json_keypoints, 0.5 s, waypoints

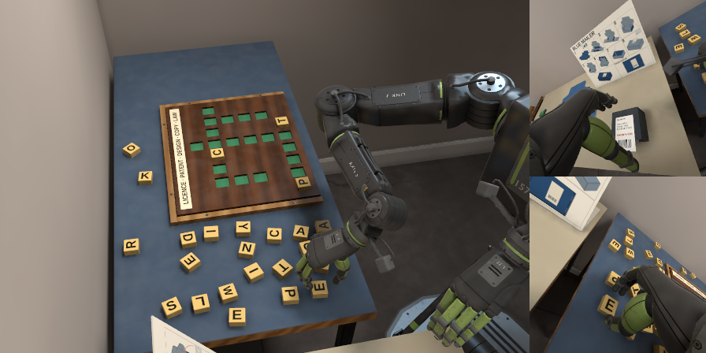R 480 -175 51, 0 0 -100, 88 -47 0, 42, tips 15 18 124, 24 75 126, 7 76 125, -10 40 66, -21 39 59. L 402 80 221, 1 0 -100, -100 0 -1, 96, tips 15 12 123, 21 -106 124, 4 -106 125, -13 -107 122, -28 -104 102. Base. Camera 934 306 1016, -38 -59 -71, -85 53 0
{"right": {"points": [479.8, -175.1, 170.5, 453.0, -160.6, 50.4, 507.7, -189.9, 50.7], "thumb": [14.9, 18.4, 124.2], "index": [23.7, 75.0, 125.6], "middle": [6.6, 75.8, 125.2], "ring": [-9.9, 40.0, 65.7], "little": [-21.1, 38.8, 59.4]}, "left": {"points": [401.1, 80.6, 341.4, 343.9, 80.2, 221.0, 459.9, 80.2, 221.8], "thumb": [15.1, 12.0, 123.1], "index": [21.1, -105.7, 124.2], "middle": [4.0, -106.2, 125.3], "ring": [-12.5, -106.9, 121.6], "little": [-28.1, -104.4, 102.2]}, "base": [0.0, 0.0, 0.000]}

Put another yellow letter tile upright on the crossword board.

{"right": {"points": [483.6, -180.9, 144.0, 464.5, -170.7, 24.0, 503.1, -191.4, 24.0], "thumb": [14.9, 28.4, 124.2], "index": [23.7, 69.0, 125.6], "middle": [6.6, 64.8, 125.2], "ring": [-9.9, 40.0, 65.8], "little": [-21.6, 38.8, 59.4]}, "left": {"points": [401.0, 80.4, 341.4, 343.8, 80.1, 221.0, 459.8, 80.1, 221.7]}}
